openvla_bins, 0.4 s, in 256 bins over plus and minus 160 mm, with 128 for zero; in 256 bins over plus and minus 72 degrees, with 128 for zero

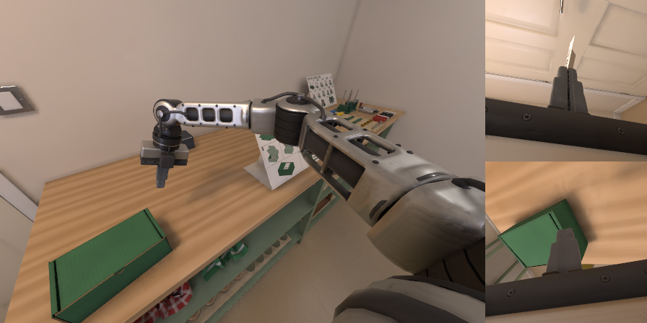R -239 62 471, -32 87 38, 80 4 59, 0. L -704 251 209, -86 -23 45, 7 83 55, 0. Base. Head -29 35. Camera 484, 0 -81 -58

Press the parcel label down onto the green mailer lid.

128 128 128 128 128 128 0 128 128 128 128 128 128 0 125 128 147 128 128
